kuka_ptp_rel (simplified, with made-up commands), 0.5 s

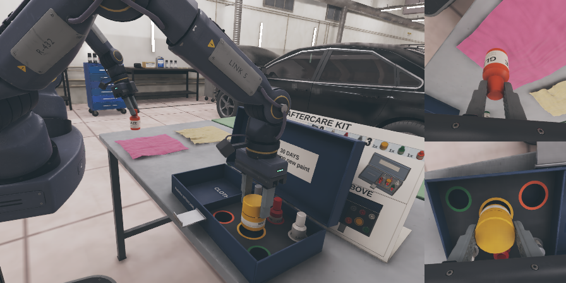R joints 29 47 17 79 -40 56 -3, 533 -370 99, 0 0 -100, -14 99 0, 52. L joints 28 8 -3 128 14 25 -82, 361 311 173, 32 -24 -91, 60 80 0, 22. Torso joints 571. Base. Camera 247 -770 403, 38 87 -32, 92 -39 4

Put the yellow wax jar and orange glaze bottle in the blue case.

R: PTP_REL {A1 -0.07, A2 0.56, A3 -0.25, A4 -0.08, A5 -0.17, A6 -0.51, A7 0.16}
R: GRIP(42.2)
L: GRIP(0.1)
